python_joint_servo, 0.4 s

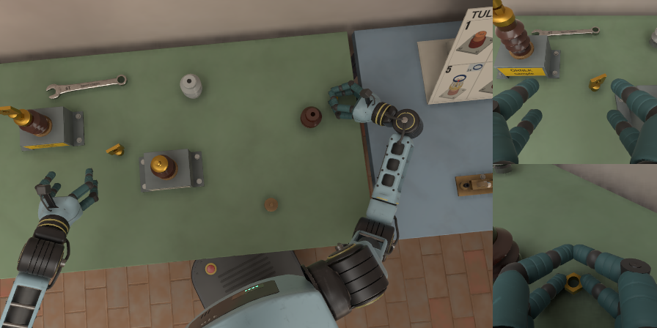R joints -5 22 46 86 -101 79 -164, 450 -485 27, 77 42 -47, 47 -88 0, 0, tips 19 -6 127, 19 4 126, -19 13 130, -19 -16 131. L joints 36 71 -38 129 -125 57 -59, 520 219 189, 68 -29 -67, -38 -92 0, 70, tips 19 43 131, 19 -43 131, -19 -44 131, -19 44 131. Torso joints 695. Base. Camera 257 -105 1127, 12 -6 -99, -46 -89 0
right.servo_j([-0.096, 0.392, 0.798, 1.494, -1.765, 1.370, -2.870])
right.gripper.move(0.000)
right.move_thumb(0.019, -0.006, 0.127)
right.move_index(0.019, 0.004, 0.126)
right.move_middle(-0.019, 0.013, 0.130)
right.move_ring(-0.019, -0.016, 0.131)
left.servo_j([0.637, 1.244, -0.655, 2.246, -2.175, 0.996, -1.021])
left.gripper.move(0.070)
left.move_thumb(0.019, 0.043, 0.131)
left.move_index(0.019, -0.043, 0.131)
left.move_middle(-0.019, -0.044, 0.131)
left.move_ring(-0.019, 0.044, 0.131)
torso.move(0.695)
base.move(0.000, 0.000, 0.000)

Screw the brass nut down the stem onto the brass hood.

right.servo_j([-0.115, 0.399, 0.806, 1.588, -1.765, 1.386, -2.786])
right.gripper.move(0.014)
right.move_thumb(0.019, -0.015, 0.131)
right.move_index(0.019, 0.015, 0.131)
right.move_middle(-0.019, 0.016, 0.131)
right.move_ring(-0.019, -0.014, 0.132)
left.servo_j([0.636, 1.247, -0.654, 2.249, -2.175, 0.995, -1.019])
left.move_middle(-0.019, -0.043, 0.131)
left.move_ring(-0.019, 0.043, 0.131)
